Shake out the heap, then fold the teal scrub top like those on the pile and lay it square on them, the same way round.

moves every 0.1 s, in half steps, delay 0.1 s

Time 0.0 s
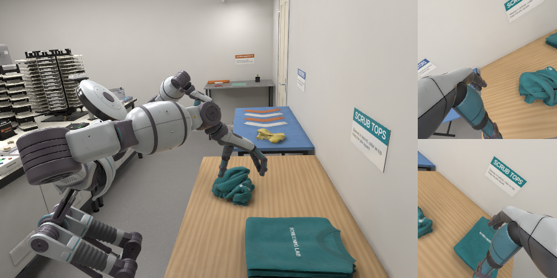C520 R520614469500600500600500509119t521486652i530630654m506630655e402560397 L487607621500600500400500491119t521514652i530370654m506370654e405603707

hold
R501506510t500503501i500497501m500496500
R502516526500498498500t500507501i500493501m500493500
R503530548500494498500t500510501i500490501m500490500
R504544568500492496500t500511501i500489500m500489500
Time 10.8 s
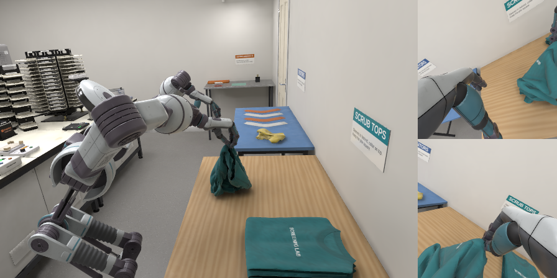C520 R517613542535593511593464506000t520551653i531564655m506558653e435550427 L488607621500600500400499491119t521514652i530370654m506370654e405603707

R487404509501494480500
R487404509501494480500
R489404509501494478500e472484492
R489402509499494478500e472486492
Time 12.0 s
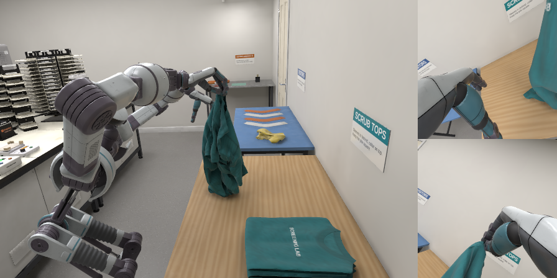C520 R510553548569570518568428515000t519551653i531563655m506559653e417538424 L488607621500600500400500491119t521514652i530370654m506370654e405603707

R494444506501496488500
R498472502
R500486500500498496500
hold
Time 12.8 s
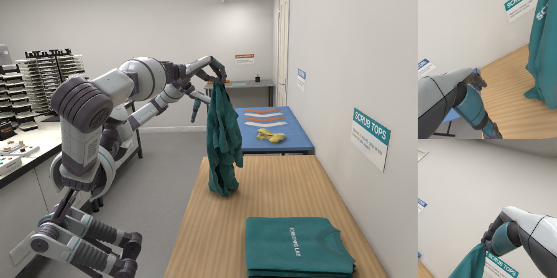C520 R510543549574564520562423516000t519551653i531563655m506559653e415536424 L488607621500600500400500491119t521514652i530370654m506370654e405603707

R498500500
hold
hold
hold
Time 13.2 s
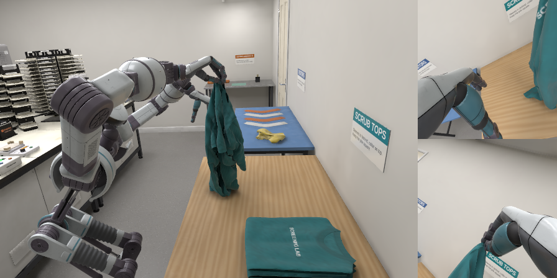C520 R509543549574564520562423516000t519551653i531563655m506559653e415537424 L488607621500600500400500491119t521514652i530370654m506370654e405603707

hold
hold
hold
hold
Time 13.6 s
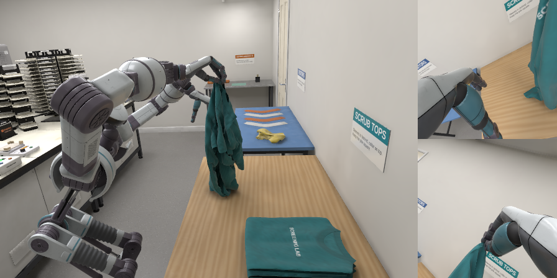C520 R510543549574564520562423516000t519551653i531563655m506559653e415537424 L488607621500600500400500491119t521514652i530370654m506370654e405603707

hold
R500500500
hold
hold
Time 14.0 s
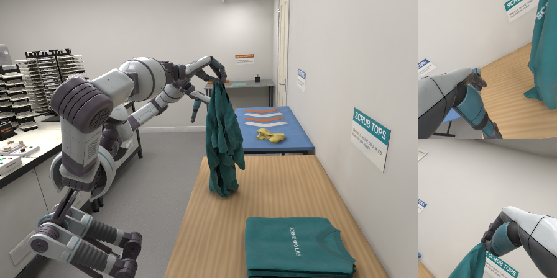C520 R510543549574564520562423516000t519551653i531563655m506559653e415537424 L488607621500600500400500491119t521514652i530370654m506370654e405603707

hold
hold
hold
hold
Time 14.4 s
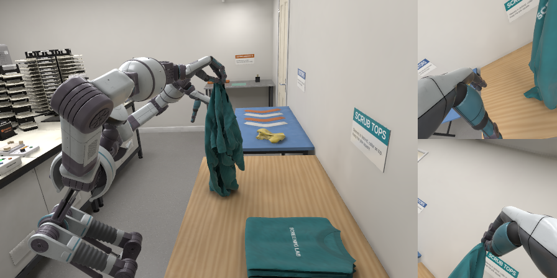C520 R510543549574564520562423516000t519551653i531563655m506559653e415537424 L488607621500600500400500491119t521514652i530370654m506370654e405603707

hold
hold
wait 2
R500498498500494502500 L504500498494500500500t500498501i500502501m500502500
R502498498500486502500 L508500497486500499500t500495501i500506501m500506500
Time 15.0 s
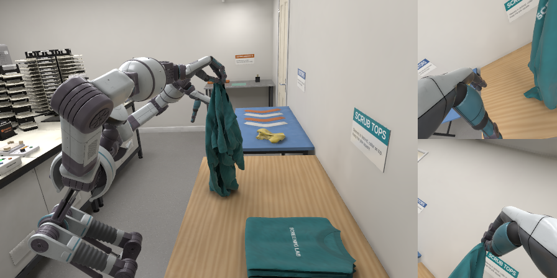C520 R510543549574564520562423516000t519551653i531563655m506559653e415537424 L488607621500600500400500491119t521514652i530370654m506370654e405603707

R504498494500476502500 L512498495478502499500t500491501i500509501m500509500
R507498492498470500500 L516498493472502500500i500510500m500511500
R509496491498466500500 L518500493470502500500t500494500i500504500m500505500
R508498493500464502500 L519502491468502500500t500495500i500504500m500505500
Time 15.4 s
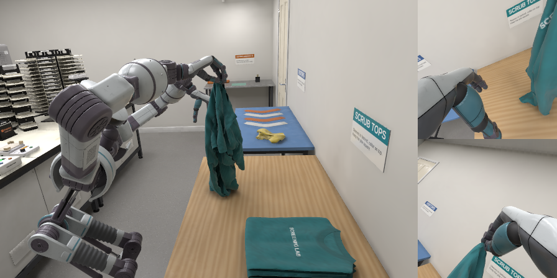C520 R510543549570565529560424526000t519551653i531562655m506559653e415542418 L490607620500599486400499492106t522505653i530380655m506379654e403606708

R506498494500464502500 L519500491468502498500t500495501m500501500
R506496494500466502500 L518500493466502498500t500486502i500510501m500505500
R506498494498466502500e499522480 L518500493466502498500t500499500i500501500m500502500e471518512
R508496495500464502500 L519502491468502498500t500494500i500503500m500503500
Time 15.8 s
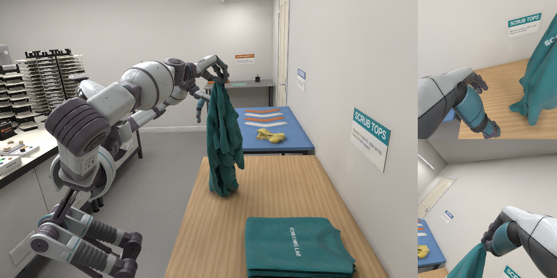C520 R511543548561566544552425540000t519551653i531562655m506559653e415548412 L494606617501594465400498494094t522498654i530385655m506383654e399610710

R510496495500466502500e523534485 L519502491468502498500t499506499i500496499m500499500
R512496493500468502500e549560483 L519502491468502498500
R512498495500466502500 L519504491468502500500m500499500
R510498495500466502500 L519504491468502500500
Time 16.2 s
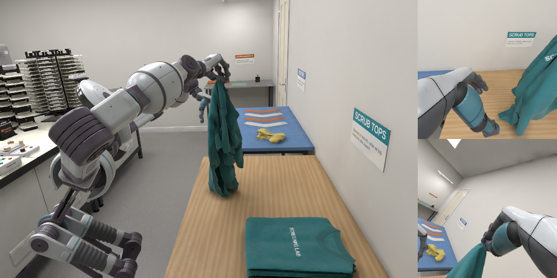C520 R512542548549567555542426553000t519551653i531562655m506559653e419555409 L498606615501584445400499496093t521498654i530385655m506384654e394614712

R510498495500464502500 L519504491468502498500
R508498497498464504500 L519502491468500498500
R508498497498464504500 L519504491468500500500
R508498499498464502500 L519504489468502500500
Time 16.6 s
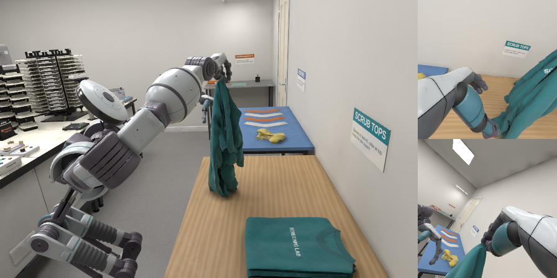C520 R514541547534569564530427562000t518551653i531561655m506559653e434571409 L502606612501570429400499497095t521500654i530384654m506384654e391618713

R510498499500464502500 L519504489468502498500
R510498499500464504500 L519504489466502498500
R508498501498464504500 L519504489466502500500
R508500501498466502500 L519504489468502500500
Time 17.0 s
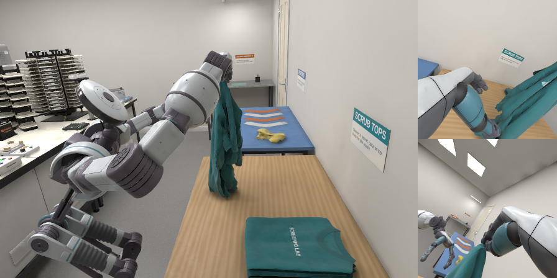C520 R515541547517569570515428568000t518551653i531561654m506559653e446581415 L505606609501553415400499499095t521500654i530384654m506384654e390623714

R506500500498472502500 L515504491474502498500
R506500498500478502500 L510502493480500499500e498510500
R502498498500486502500 L504500494488500499500
hold
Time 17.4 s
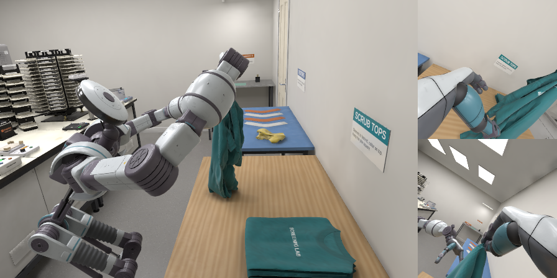C520 R516541547502570571501429570000t518551653i531561654m506559653e454585422 L509606607500536407400500500095t521500654i530384654m506384654e390627714

hold
L500500500
R498500502
hold
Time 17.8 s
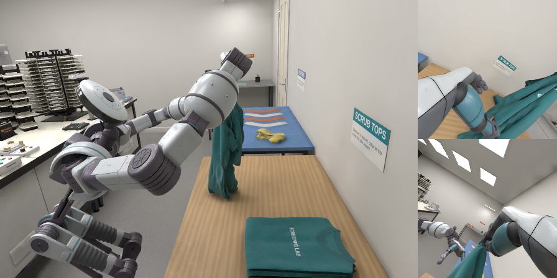C520 R516541546500570571500429570000t518551653i531561654m506559653e455586424 L509606607500534406400500500095t521500654i530384654m506384654e389627714

hold
hold
hold
hold
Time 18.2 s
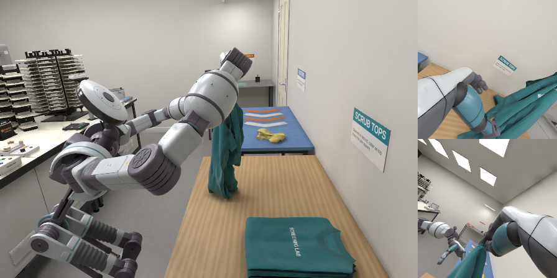C520 R515541547500570571500429570000t518551653i531561654m506559653e455586424 L509606607500534406400500500095t521500654i530384654m506384654e390627714

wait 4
L507496486498502500500t500501500i500501500m500501500
L516494469t500498500i500505500m500504500
L529490448496504500500t500494500i500508500m500508500
R502500498 L536488436496506502500t500490500i500511500m500510500
L541488428494508502500t500490500i500511500m500511500e574504469
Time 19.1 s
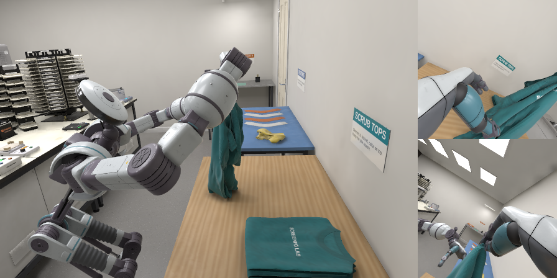C520 R515541547500570571500429570000t518551653i531561654m506559653e455585424 L512605601499533406400500502090t521498654i530389654m506388654e396628712

L539486426494506500500t500490500i500511500m500511500
L539484428494506500500t500491500i500511500m500511500
L539486428496506500500t500491500i500511500m500511500
L541488428496506500500t500491500i500505500m500505500
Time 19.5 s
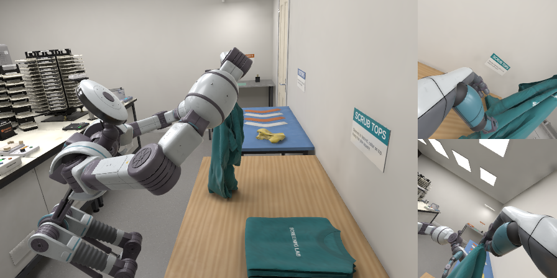C520 R515541547500570571500429570000t518551653i531561654m506559653e455585424 L520602587493529405400500507064t521486654i530402654m506401655e411629705

L539488428494506500500t500491500i500504500m500505500
L532488442t500498500i500503500m500502500e554496463
L523490457496502500500t501488498i500511499m500507499e538496472
L511492479t500499500i500501500m500501500e519498485
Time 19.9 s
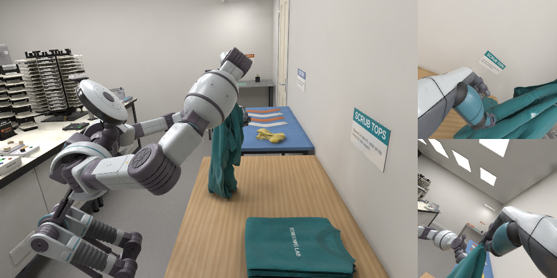C520 R516541546500570571500429570000t518551653i531561654m506559653e455585424 L528600573489527404401500512047t521477654i530409654m506409654e425630696

Lt500496499i500501500m500501500e506500494
L500502502500500500500t500503500i500495500m500498500
Lt500501500i500497500m500499500
L500500500
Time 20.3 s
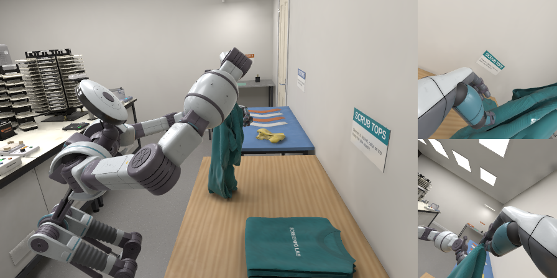C520 R515541547500570571500429570000t518551653i531561654m506559653e455585424 L529599570488526404401500512041t521473653i530412654m506411654e428630694

hold
hold
hold
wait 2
L499502492
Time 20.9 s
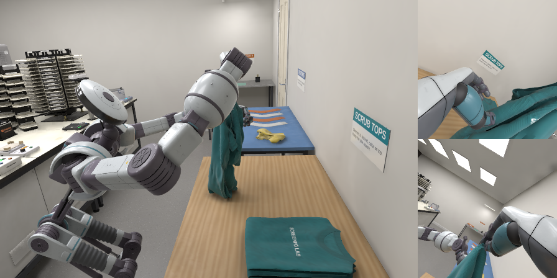C520 R515541547500570571500429570000t518551653i531561654m506559653e455585424 L529599570488526404401500512044t521474653i530410654m506410654e428630694

L495504484
L492506471
L490506463
L493508457
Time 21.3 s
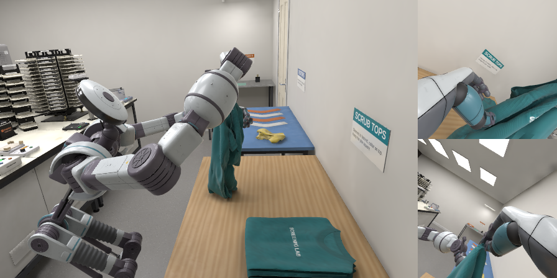C520 R515541547500570571500429570000t518551653i531561654m506559653e455585424 L528600566488526404401500512044t521474653i530410654m506410654e429630693

L495506458e517488487
L496506466e513488491
L498504476
L499504488
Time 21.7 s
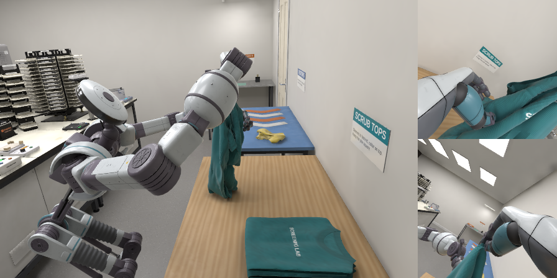C520 R516541546500570571500429570000t518551653i531561654m506559653e455585424 L527601558488526404401500512044t521474653i530410654m506410654e431628691

hold
hold
hold
hold
